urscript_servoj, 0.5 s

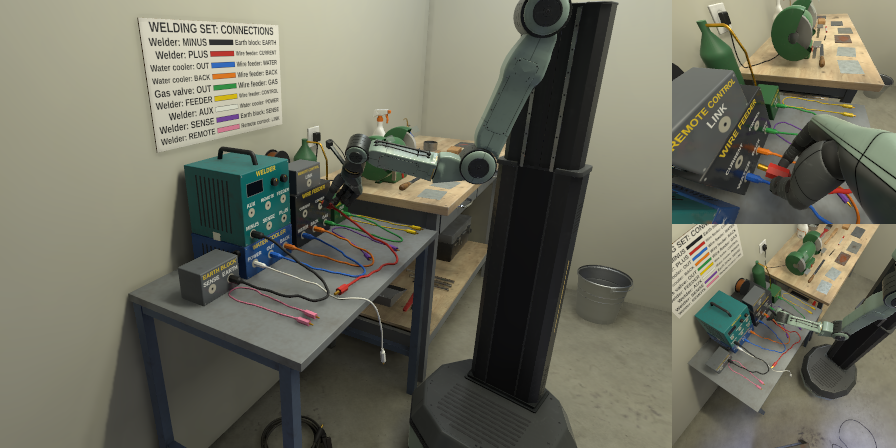R joints 57 11 91 -29 -85 128, 301 -528 979, 37 -48 -80, -93 -16 -33, 6, tips 21 38 148, 21 73 150, 8 54 76, -13 52 67. Torso joints 837. Base. Camera 1358 482 1480, -68 -63 -37, -68 73 0
servoj([0.9866, 0.1916, 1.5857, -0.5129, -1.4909, 2.2267])
rq_move(242)
set_thumb([0.021, 0.038, 0.148])
set_index([0.021, 0.073, 0.150])
set_middle([0.008, 0.054, 0.076])
set_ring([-0.013, 0.052, 0.067])
set_torso([0.837])
set_base([0.000, 0.000, 0.0000])

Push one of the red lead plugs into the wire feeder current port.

servoj([1.0547, 0.3914, 1.2011, -0.4669, -1.4440, 2.1852])
rq_move(255)
set_thumb([0.028, 0.078, 0.130])
set_index([0.029, 0.035, 0.130])
set_middle([0.008, 0.053, 0.076])
set_base([0.000, 0.000, -0.0001])
